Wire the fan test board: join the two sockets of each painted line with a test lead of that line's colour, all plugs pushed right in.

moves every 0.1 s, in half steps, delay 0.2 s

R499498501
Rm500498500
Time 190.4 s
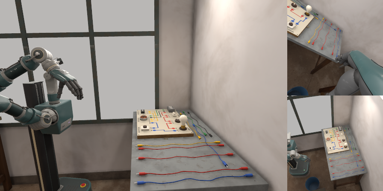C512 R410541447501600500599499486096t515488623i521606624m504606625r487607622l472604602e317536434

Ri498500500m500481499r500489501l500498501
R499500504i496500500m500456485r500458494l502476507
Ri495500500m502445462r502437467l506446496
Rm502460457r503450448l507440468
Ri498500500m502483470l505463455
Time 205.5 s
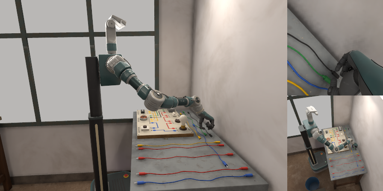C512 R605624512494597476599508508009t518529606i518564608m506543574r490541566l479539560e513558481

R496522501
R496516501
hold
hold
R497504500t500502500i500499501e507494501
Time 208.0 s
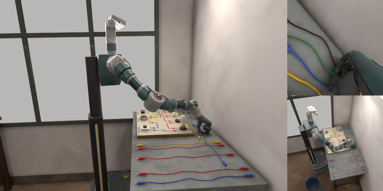C512 R603631516493597475599509508001t518535606i519558608m506544565r490541558l479540552e513560484

hold
Rt500506497i499494496m500500502r500500501l500500501
Rt500499499i499501498m500499506r500498503l501498505
Rt499495501i498506499m500499510r500499506
Rt500494502i499507500m500499508l500499506
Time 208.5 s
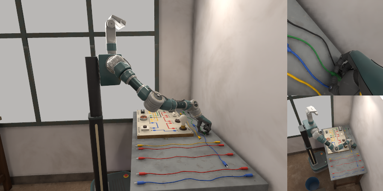C512 R603631516493597475599509507001t518535606i520557608m506545563r490542557l478541551e514560484

Ri498508501m500500505r500500503
Rt500498499i498506501r500500502l500500502
Rt500500499m500500501r500500502l500500501
Rr500500502
Ri499502501r500500502
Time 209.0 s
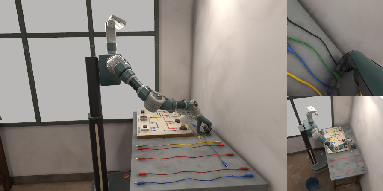C512 R603631517493597475599509508011t518529607i518565607m506544574r490540563l478539559e513560484

Ri499501501
hold
Ri499500501
hold
Ri500499501
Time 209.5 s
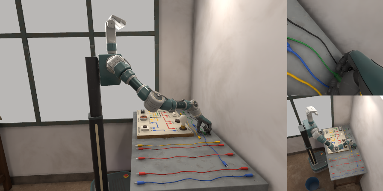C512 R603631517493597475599509508011t518529607i517566608m506544574r490540566l478539559e513560484

hold
R497494500
R497484500499502501500
R497466500494502500500
R497452503487504499500i500499499
